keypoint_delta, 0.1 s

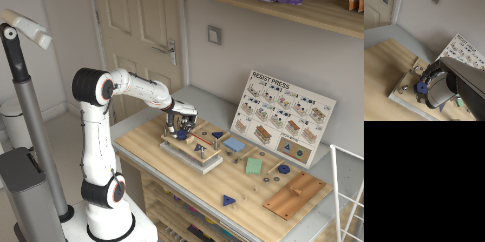R -64 1077 1515, 0 100 0, 72 0 69, 38, tips 22 37 176, 34 97 178, 9 96 178, -14 60 80, -31 59 72. Base. Camera 1185, -3 56 83, 100 5 0

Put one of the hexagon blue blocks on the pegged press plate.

R500505500510500510489500490t501513498i499493498m500494497r500500501l501500501 B500500500
